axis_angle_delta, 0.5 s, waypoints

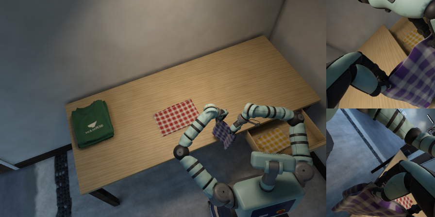R 436 27 1047, 0 1 -100, -24 97 1, 0, tips 13 29 104, 18 41 105, 5 42 105. L 549 54 1047, 0 -2 -100, -32 95 -2, 0, tips 14 -23 104, 17 -36 103, 4 -36 104. Base. Camera -68 466 2394, 51 -4 -86, -23 -97 -9

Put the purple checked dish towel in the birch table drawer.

right position: -0.1 -0.4 0.1; rotation: 0.99 -0.15 0.07 0.3; thumb: 0.4 3.1 -1.6; index: -0.2 -1.9 -1.1; middle: -0.1 -1.0 -0.5
left position: -0.1 -0.4 0.1; rotation: 0.98 -0.16 -0.13 0.3; gripper: 0.0; thumb: 0.2 -3.0 -1.3; index: -0.3 1.7 -1.0; middle: 0.1 0.8 -0.5
base: 0.1 -9.7 -2.0
